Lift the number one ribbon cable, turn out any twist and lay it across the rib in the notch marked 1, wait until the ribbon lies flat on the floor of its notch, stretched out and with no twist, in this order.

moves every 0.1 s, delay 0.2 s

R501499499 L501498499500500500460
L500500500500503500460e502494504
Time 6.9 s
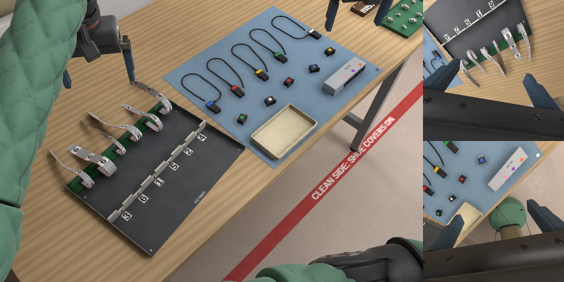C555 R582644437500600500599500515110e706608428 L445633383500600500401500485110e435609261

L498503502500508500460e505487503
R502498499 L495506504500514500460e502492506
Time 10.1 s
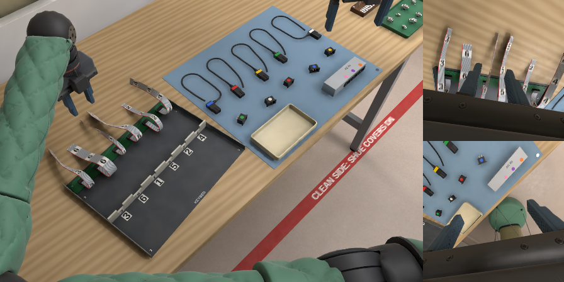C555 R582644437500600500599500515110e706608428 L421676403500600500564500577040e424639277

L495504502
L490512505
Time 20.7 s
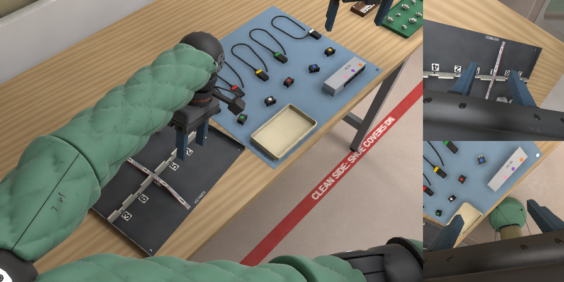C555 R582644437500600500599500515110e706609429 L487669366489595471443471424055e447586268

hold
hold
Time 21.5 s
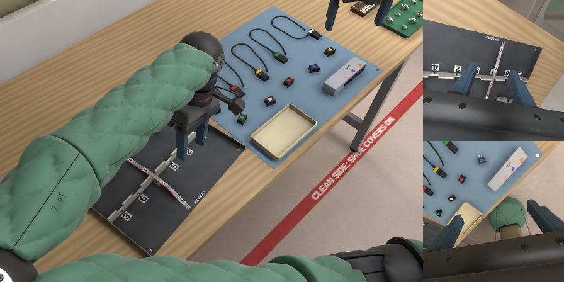C555 R582644437500600500599500515110e706609429 L487669366489595472443471424055e447586268

hold
hold
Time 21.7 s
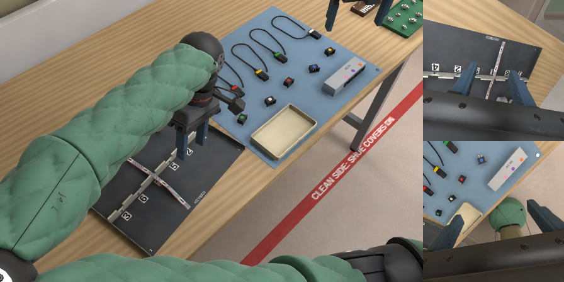C555 R582644437500600500599500515110e706609429 L487669366489595471443471424055e447586268

hold
hold
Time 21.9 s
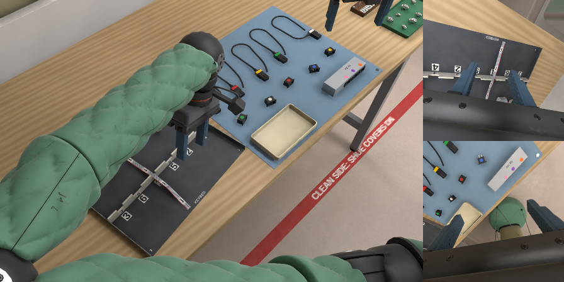C555 R582644437500600500599500515110e706609429 L487669366489595471443471424055e447586268

hold
hold
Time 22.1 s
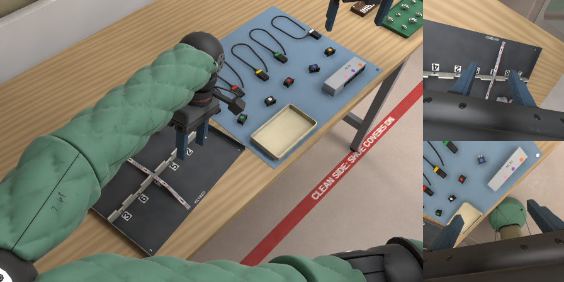C555 R582644437500600500599500515110e706609429 L487669366489595471443471424055e447586268

hold
hold
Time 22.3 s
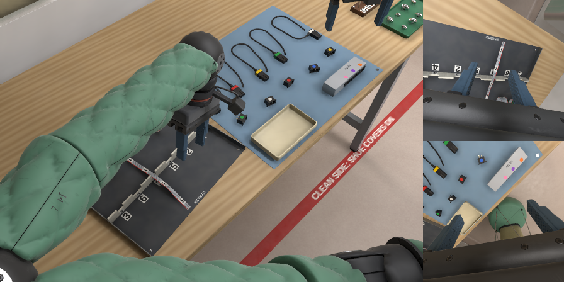C555 R582644437500600500599500515110e706609429 L487669366489595471443471424055e447586268

done
